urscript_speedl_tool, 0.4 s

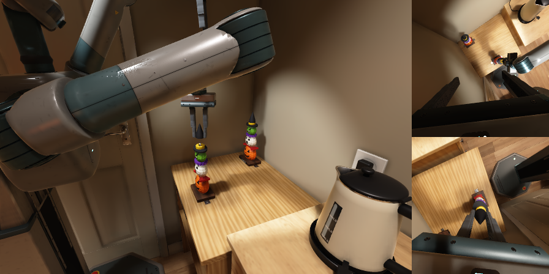R -33 276 707, -1 100 -1, -98 0 19, 34. L -3 -136 914, 7 100 -1, -9 0 -100, 128. Base. Camera 577, -1 38 93, 100 3 0

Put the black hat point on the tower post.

speedl(in_tool([-0.017, 0.004, -0.005, 0.00, 0.00, 0.00]), a=5) # right
rq_move(200) # right
speedl(in_tool([0.000, 0.000, 0.000, 0.00, 0.00, 0.00]), a=5) # left
rq_move(0) # left
set_base([0.000, 0.000, 0.000])
